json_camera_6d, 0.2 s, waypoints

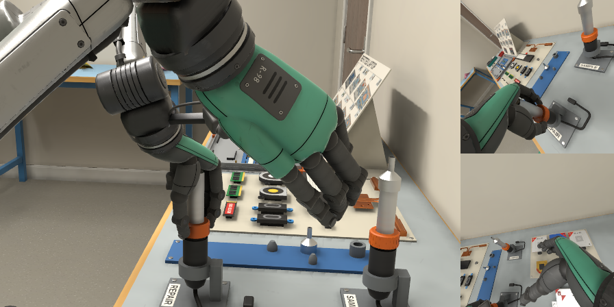R 48 2 494, 1 44 90, 88 42 -22, 96, tips 15 -12 123, 21 106 124, 4 106 125, -13 107 122, -28 104 102. L -47 92 753, -3 96 27, -52 21 -82, 31, tips 15 -22 125, 24 -68 126, 6 -68 125, -10 -40 65, -21 -39 59. Camera 402, 2 -96 -26
{"right": {"position": [0.048, 0.002, 0.494], "rotation": [0.474, -0.791, 0.386, 0.880, 0.420, -0.221], "gripper": 0.096, "thumb": [0.015, -0.012, 0.123], "index": [0.021, 0.106, 0.124], "middle": [0.004, 0.106, 0.125], "ring": [-0.013, 0.107, 0.122], "little": [-0.028, 0.104, 0.102]}, "left": {"position": [-0.047, 0.092, 0.753], "rotation": [0.852, 0.162, -0.498, -0.523, 0.213, -0.825], "gripper": 0.031, "thumb": [0.015, -0.022, 0.125], "index": [0.024, -0.068, 0.126], "middle": [0.006, -0.068, 0.125], "ring": [-0.010, -0.040, 0.065], "little": [-0.021, -0.039, 0.059]}}

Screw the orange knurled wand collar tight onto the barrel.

{"right": {"position": [0.048, 0.002, 0.494], "rotation": [0.475, -0.791, 0.387, 0.880, 0.420, -0.221], "gripper": 0.096, "thumb": [0.015, -0.012, 0.123], "index": [0.021, 0.106, 0.124], "middle": [0.004, 0.106, 0.125], "ring": [-0.013, 0.107, 0.122], "little": [-0.028, 0.104, 0.102]}, "left": {"position": [-0.046, 0.093, 0.754], "rotation": [0.506, 0.241, -0.828, -0.862, 0.109, -0.495], "gripper": 0.016, "thumb": [0.017, -0.044, 0.119], "index": [0.023, -0.059, 0.123], "middle": [0.006, -0.060, 0.122], "ring": [-0.010, -0.040, 0.062], "little": [-0.020, -0.039, 0.056]}}
